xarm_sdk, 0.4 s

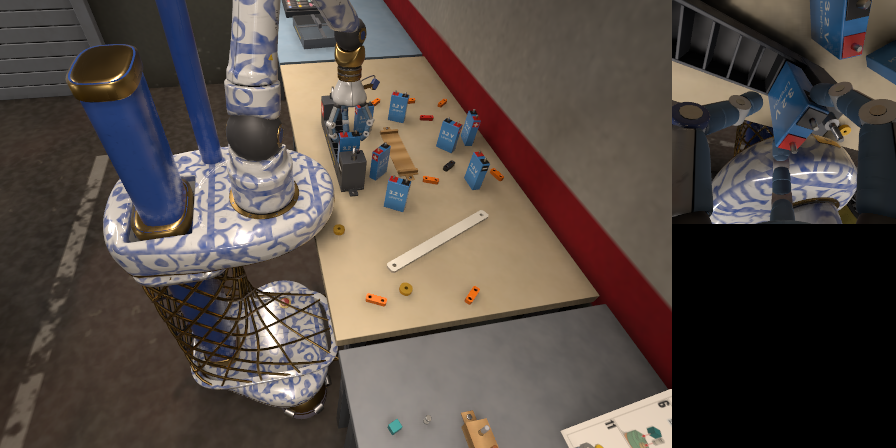R 300 190 983, 0 -17 -98, -3 -98 17, 53, tips 0 -30 145, 34 15 146, -34 15 147. Base. Camera 80 -659 1607, 15 64 -75, 98 -19 3
arm.set_servo_cartesian([300.3, 190.4, 983.5, 170.0, -0.3, -1.7])
arm.set_gripper_position(319)
arm.move_thumb(0.0, -30.1, 145.2)
arm.move_index(33.7, 15.0, 146.4)
arm.move_middle(-33.7, 15.4, 146.7)
base.move(0.0, 0.0, 0.0)

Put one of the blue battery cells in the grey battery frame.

arm.set_servo_cartesian([301.0, 190.3, 971.6, 169.9, -0.3, -2.2])
arm.set_gripper_position(231)
arm.move_thumb(0.0, -29.9, 145.1)
arm.move_index(23.7, 13.1, 144.4)
arm.move_middle(-23.5, 13.2, 144.8)
